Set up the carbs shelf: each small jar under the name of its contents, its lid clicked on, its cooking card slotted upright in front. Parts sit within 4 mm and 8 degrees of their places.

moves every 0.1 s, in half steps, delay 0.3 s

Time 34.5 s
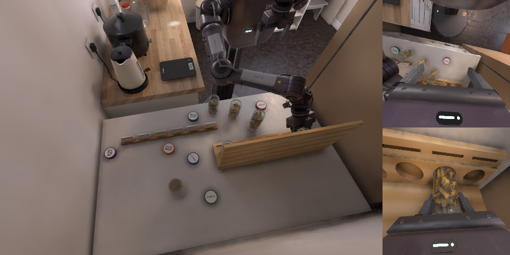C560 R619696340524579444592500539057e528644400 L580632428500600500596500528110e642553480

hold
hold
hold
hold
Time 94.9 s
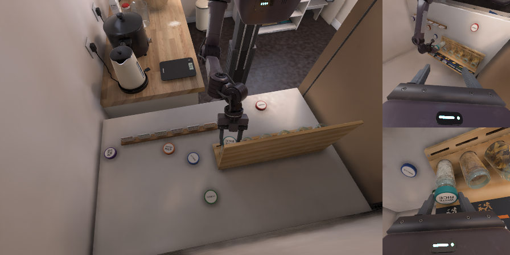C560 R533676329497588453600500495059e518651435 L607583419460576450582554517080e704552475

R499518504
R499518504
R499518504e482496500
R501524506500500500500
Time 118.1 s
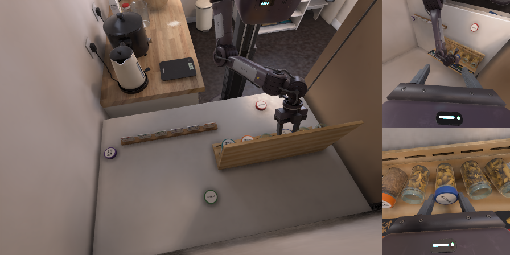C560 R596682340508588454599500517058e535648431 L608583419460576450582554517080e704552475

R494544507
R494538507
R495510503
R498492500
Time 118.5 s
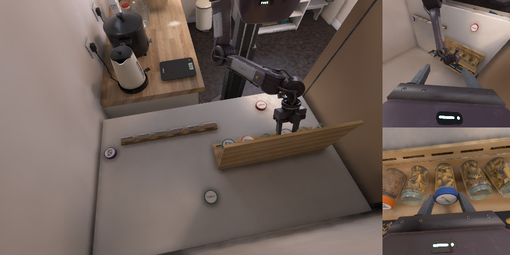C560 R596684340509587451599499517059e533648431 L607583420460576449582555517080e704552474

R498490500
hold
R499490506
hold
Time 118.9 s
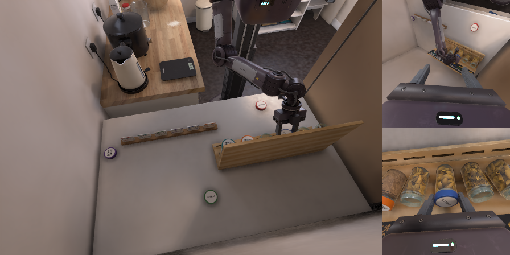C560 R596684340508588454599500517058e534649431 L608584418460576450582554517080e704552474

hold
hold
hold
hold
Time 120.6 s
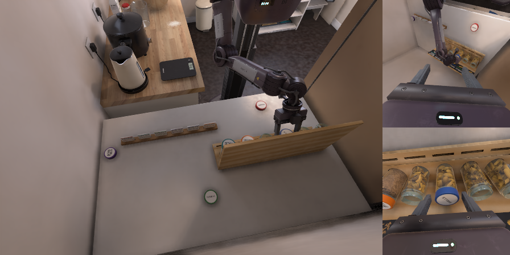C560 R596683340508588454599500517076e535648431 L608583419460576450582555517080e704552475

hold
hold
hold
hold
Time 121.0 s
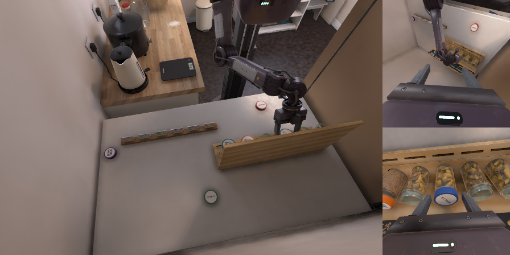C560 R596683340508589454599500517076e535648431 L608583419460576450582555517080e704552475

R496490507
R495484513
R497482526498496500500
R493484541498492500506
R487494559496488499500
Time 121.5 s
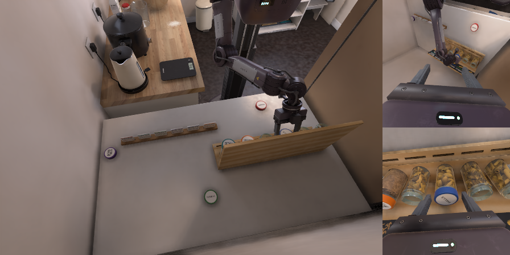C560 R596683340508589454599500517076e535649431 L608583419460576450582554517080e704552475

R486508577496482499500
R485524589494476499500
R484536595495474497500e437530564
R483542599495472497500e424518561
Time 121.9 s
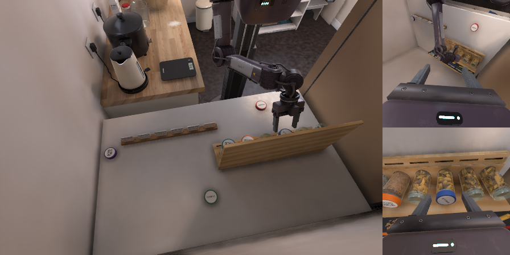C560 R595680349511588453597500523076e533654438 L608583419460576450582555517080e704552475

R483542597495472497500
R483544599495472497500
R485544601495472497500
R485542599495472497500
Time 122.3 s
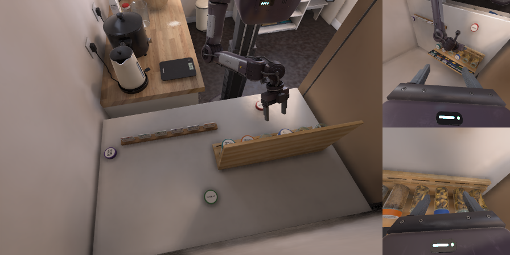C560 R591687369522585452591500541082e519661453 L608583419460576450582555517080e704552475

R485540597495472495500
R488534587497476495500
R490530574497480497500
R493522552497484497500
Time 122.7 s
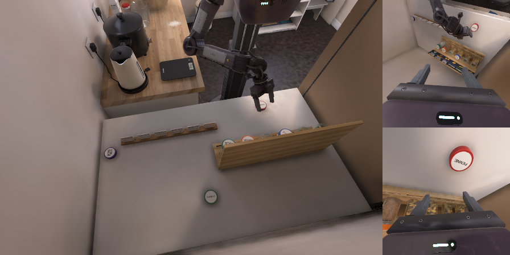C560 R588697391534582454580500560082e495656464 L607583419460576450582555517080e704552474

R495512532498490498500
R499506516
hold
hold
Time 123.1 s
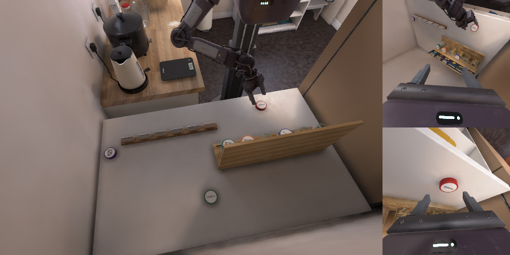C560 R585703407543580458569500572082e482648469 L607583419460576450582554517080e704552474

hold
R507510495
R515524489
R522536482
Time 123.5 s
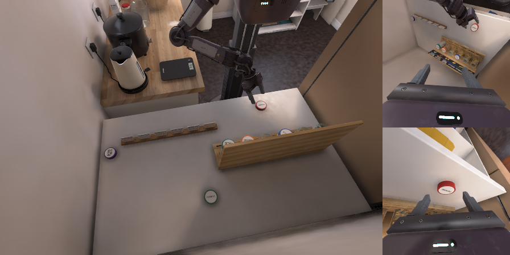C560 R585704409544580459568500573082e481647470 L607583419460576450582554517080e704552474

R525542479500500500492
R520534484
R510520490
hold
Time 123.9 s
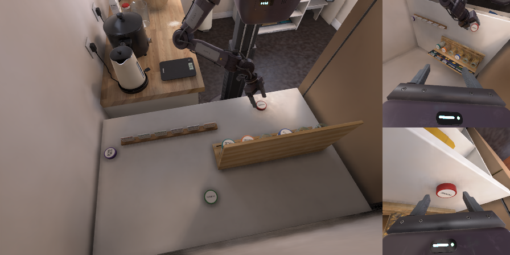C560 R589711406544580459568500573082e485650469 L607583419460576450582554517080e704552474

R500500502
R499500504500500500474
R500500502
hold
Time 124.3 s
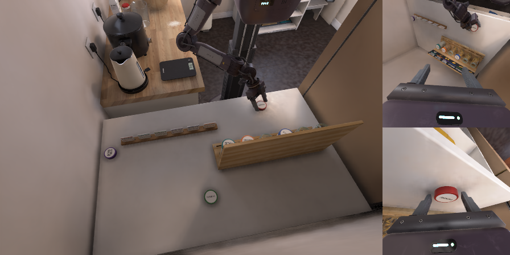C560 R591715404544580459568500573074e489653467 L607583419460576450582554517080e704552474

hold
hold
hold
R500490500
R506478493
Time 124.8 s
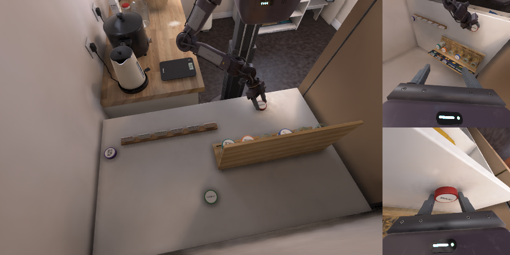C560 R592715404544580459568500573058e489653467 L607583419460576450582554517080e704552474

R517464477
R533450462500502502500
R544442446
R552438438500504500500
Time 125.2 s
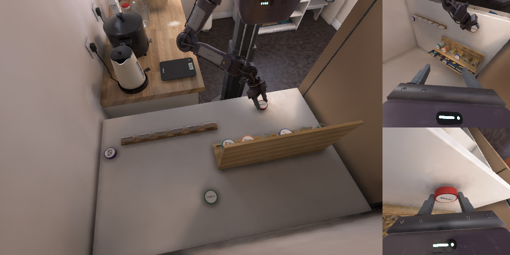C560 R592713403544580459568500573058e490653467 L607583419460576450582554517080e704552474

R553434436502506500500
R553432436502506502500
R553432436500506500500
R555434436500508500500
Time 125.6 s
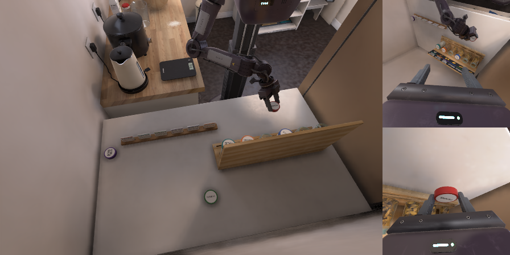C560 R603699390542580458570500571058e502658460 L607583419460576450582554517080e704552474

R555438434500508500500
R556444430500508500500e579470435
R558452429500508500500e568458429
R561462427498508500500
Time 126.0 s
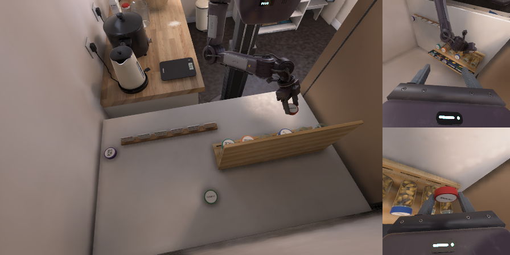C560 R616684374540581457574500568058e524660450 L608583419460576450582554517080e704552474

R561478427498508500500
R556494430497508497500
R540502447497508497500
R522506466
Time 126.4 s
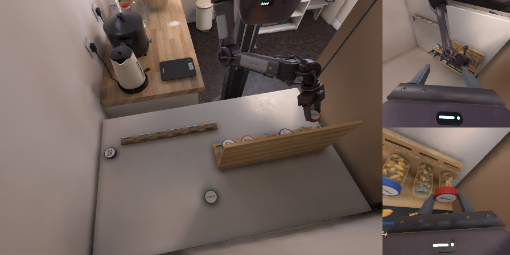C560 R630675358536581455578500563058e540651435 L608583419460576450582554517080e704552474

R507504485
R498500498
R496498501498500500500
hold
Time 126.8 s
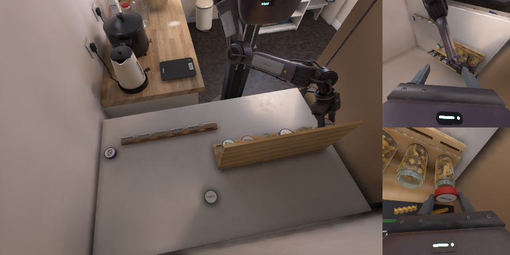C560 R638676347535581452580500560058e548642427 L608583419460576450582555517080e704552474

hold
R500506502
R500512502
R498518502500500498500
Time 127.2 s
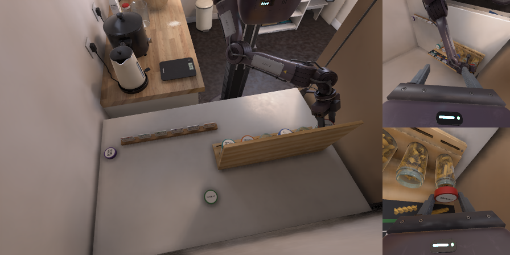C560 R638676347535580452580501560058e548641426 L607583419460576450582554517080e704552474

R496520501
R496518501
R497516503
R497518505
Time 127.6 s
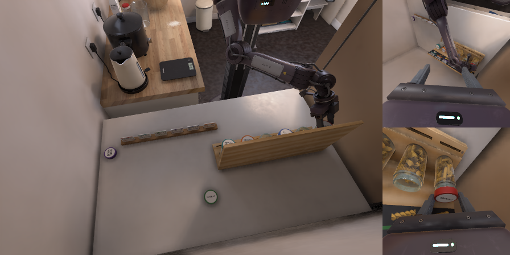C560 R639680347536580452580500560058e548641426 L608583419460576450582555517080e704552475

R495524505
R494534507
R492542507
R492544507
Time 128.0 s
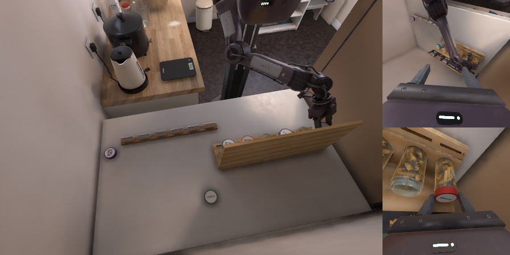C560 R638682347536579451580500560058e547642427 L607583419460576450582554517080e704552474

R492536507
R495516505
R498496502505500505500
R498492502
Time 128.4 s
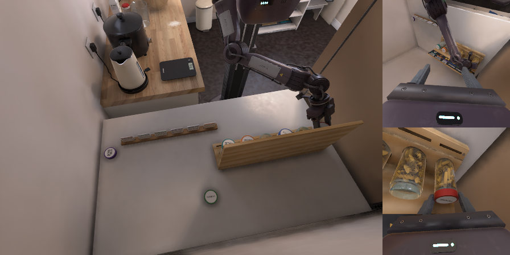C560 R638683347538578450581499559059e546643427 L607583419460576450582554517080e704552474

hold
R497492505
hold
hold
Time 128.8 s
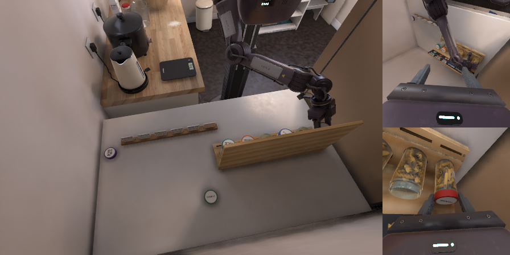C560 R639684346535580452580500559058e548642427 L608584418460576450582555517080e704552474

hold
R498496502500500500518
hold
hold
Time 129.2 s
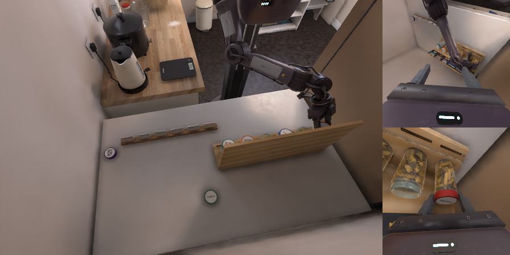C560 R638683347535580452580500559058e547642427 L608583419460576450582554517080e704552475

hold
hold
hold
R498500502
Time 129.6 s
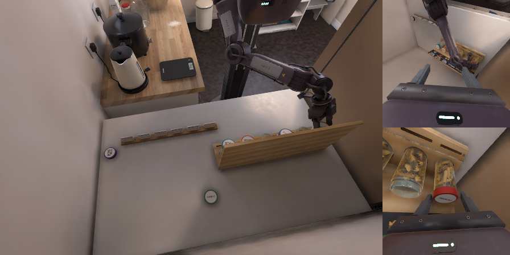C560 R638683347535580452580500559076e548642427 L608583419460576450582555517080e704552475

hold
hold
hold
hold
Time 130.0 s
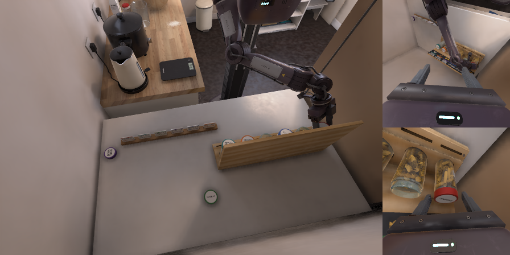C560 R638683347535580452581500559076e548642427 L608583419460576450582554517080e704552474

hold
hold
R497498503
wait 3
R492492507
R488484510
R477472513498502498500
R464462515497506497504
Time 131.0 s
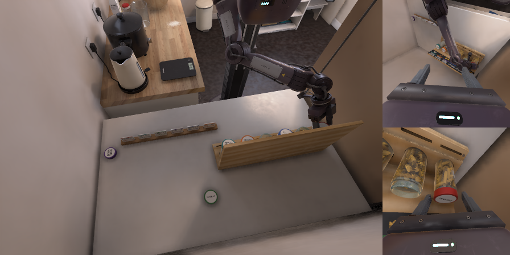C560 R638683347535580452580500559076e547642427 L608583419460576450582555517080e704552474

R446454513493510496500
R428448511491514494500
R414448510489516494500
R404446508487518493500e428518519
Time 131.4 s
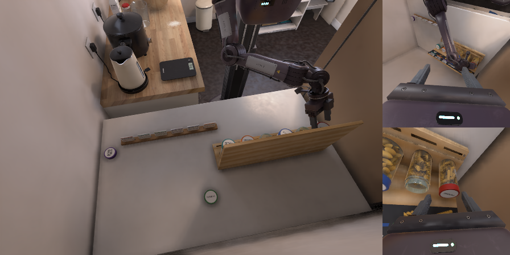C560 R632676349535578449582500557076e543645429 L608583419460576450582555517080e704552474

R400446507485520493500
R400448507485522493500
R400448509485522493500
R400446509485520495500
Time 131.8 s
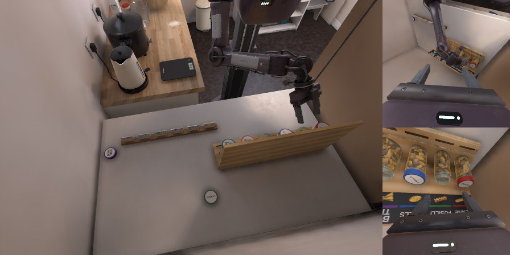C560 R613664351532571438589500546080e529651434 L608583419460576450582555517080e704552474

R399448511485520495500
R401448514483522494500
R401448514482522496500
R403448512484520497500
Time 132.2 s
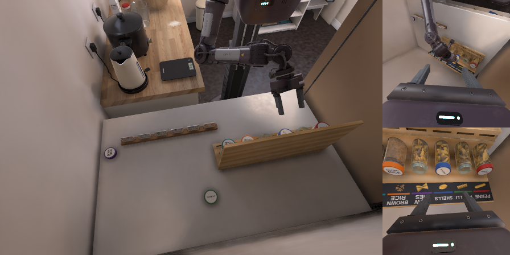C560 R591653353524562425595500531080e512653440 L608583419460576450582555517080e704552475

R414454510486516497500
R433464508490514500500
R454474506492510500500
R471484504494506501500
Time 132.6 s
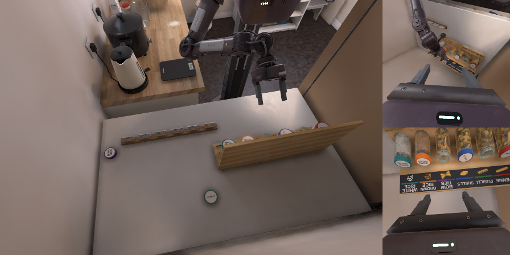C560 R569641355514551415599499516080e494649446 L607583419460576450582554517080e704552475

R485490503498504500500
hold
hold
hold
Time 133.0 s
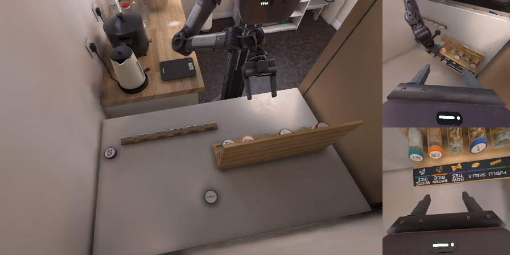C560 R560636356508547412600500509080e486644450 L607583419460576450582554517080e704552474

hold
hold
R500500502
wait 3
B500497505
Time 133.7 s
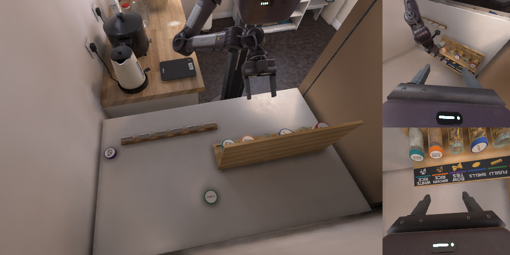C560 R560636356508547412600500509080e486645450 L607583419460576450582554517080e704552474

B500488519
B500477537
B501469549
B501467551
B500473542
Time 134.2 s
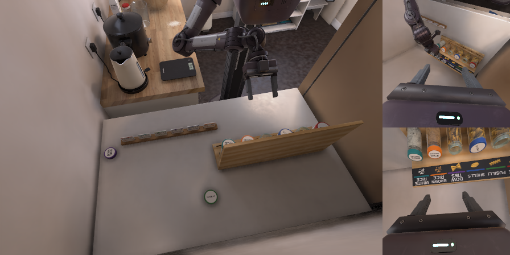C560 R562636355510547412599500511080e485645448 L608584419461576449582555519080e703552477

B500484525
hold
hold
hold
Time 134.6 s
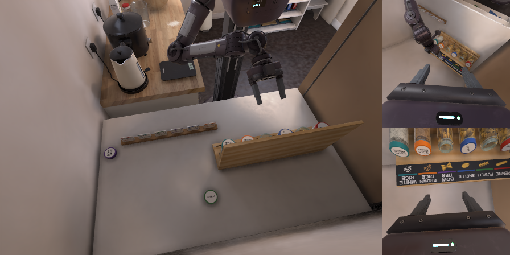C560 R568637352523547415597499526080e481645432 L604583422469577444578554530080e692552493

R501498504
hold
hold
hold
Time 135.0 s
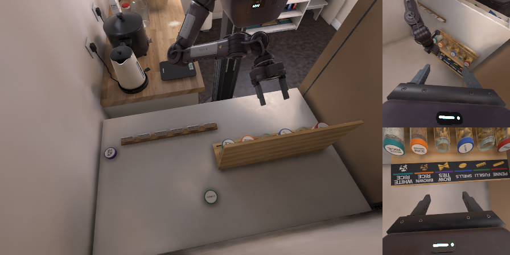C560 R572636351524547415596500527080e481645430 L607584422469576443577555532080e691553495

hold
hold
hold
R501500504 L501502504
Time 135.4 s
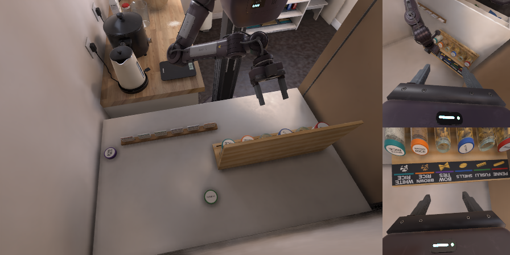C560 R570637351524547415596500527080e481645430 L605583422470576443578554531080e691552494

R497510503e502512498 L497510503e500512498
R496524501e504530501 L495524503e498526498
R498538500e502540498 L498536502e498538498
R500546502e495536495 L500546502e500544498
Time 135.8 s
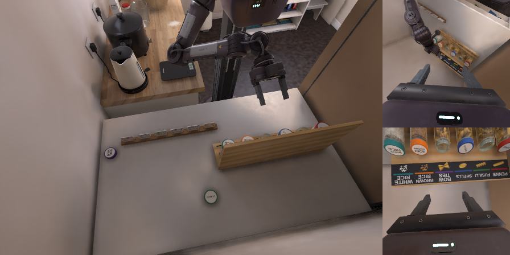C560 R571637351524547415596500527080e481645430 L606584422469576443578554532080e691552494

R500550502e489530494 L500552502e503546497
R500544502e495534497 L499546504e501544496
R500538502e502542500 L499538504e500540498
R499536504e504542501 L499536504e500538500
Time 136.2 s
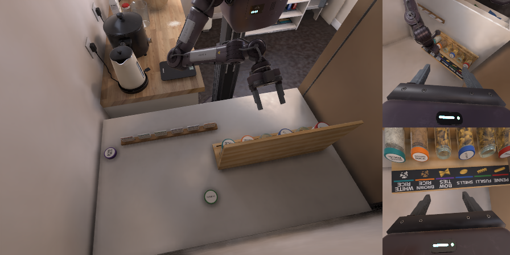C560 R570645351524547415596500527080e480651430 L606592422470576443578554532080e691560494

R499538504e502540498 L500536502e500538498
R500538502e500538498 L500538502e500540498
R500536502e504542499 L500536502e500538498
R500536502e504542499 L500536502e500538498
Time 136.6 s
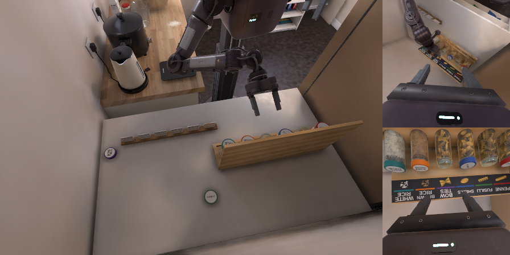C560 R571655351524547415596500527080e479659430 L606602422470576443578554531080e691569494

R500538502e502542498 L499538504e498538498
R500534502e508546502 L499534504e498538498
R500524502e517554506 L499524504e496534499
R499510504e514534503 Le498518500
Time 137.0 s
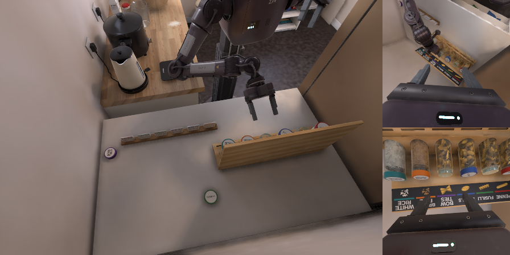C560 R571664351524547415596500527080e479668430 L606610422470576443578554532080e691578494

L500502502
L498500502
hold
hold
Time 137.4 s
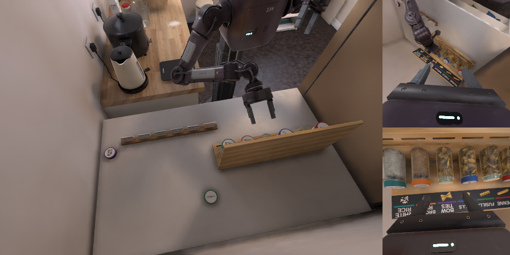C560 R571669351524547415596500527080e481678430 L606616422470576443578554532080e691585494

R488500499500502500500
R472502498500506500500
R451506498500512500500
R431506496502516500500
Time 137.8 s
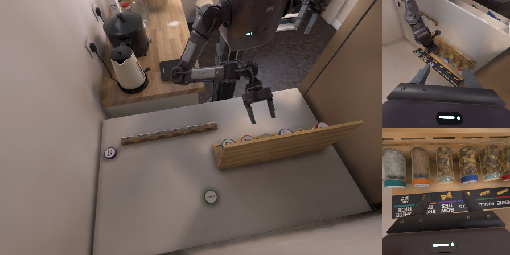C560 R571669351524547415596500527080e481677430 L606616422470576443578554532080e691585494

R412508491502520500500
R396510488502526500500
R389508484502528500500
R387510484502528500500
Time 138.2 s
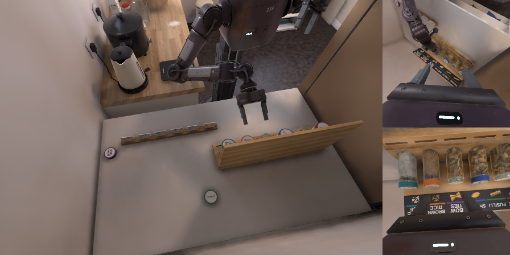C560 R560670350517548414598500519080e476677435 L606616422469576443578554532080e691585494

R389512482502528500500
R390510481502530500500
R388510480502530500500
R388512480504530499500
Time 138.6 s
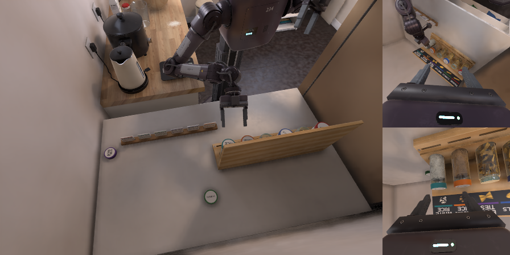C560 R536673346499549413600500499080e470676446 L606616422469576443578554531080e691585494

R389512482504528499500
R389514482504528499500e492494507
R389514482504530499500e490490498
R389514482504530499500e497498497
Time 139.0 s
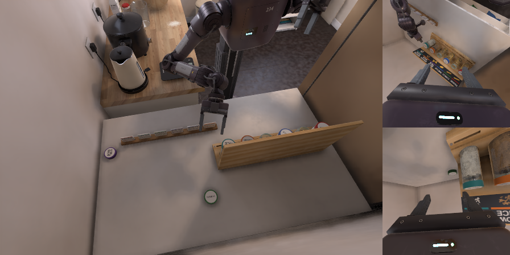C560 R511676341480551416597499477080e468677453 L606616422470576443578554532080e691585494

R393516485504528499500
R392514487505528497500
R392516489505528497500
R392518489507528495500
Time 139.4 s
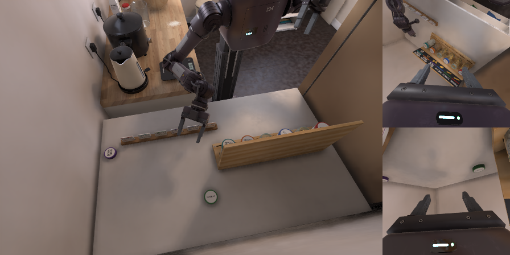C560 R487679337463554425590500456080e468677454 L605616422470576443578554532080e691585494

R393520494507526495500
R395522496507526495500
R394522498506526493500
R395522502506524491500
